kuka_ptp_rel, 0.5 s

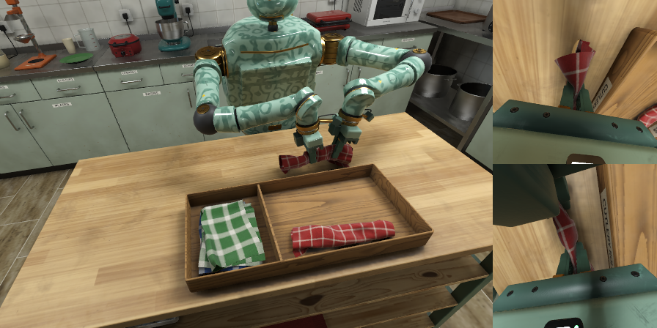R joints 89 12 -77 95 115 -109 26, 484 35 62, -1 20 -98, 100 -2 -1, 8. L joints 103 40 -94 111 120 -91 6, 480 115 63, 0 -20 -98, 100 -3 0, 7. Torso joints 227. Base. Camera 1115 -276 606, -77 11 -63, 19 98 -6

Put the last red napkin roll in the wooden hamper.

R: PTP_REL {A1 5.78, A2 1.46, A3 0.21, A4 1.86, A5 5.24, A6 -1.63, A7 4.70}
R: GRIP(5.2)
L: PTP_REL {A1 4.87, A2 -1.83, A3 1.56, A4 -1.70, A5 6.26, A6 -4.02, A7 -0.88}
L: GRIP(6.0)
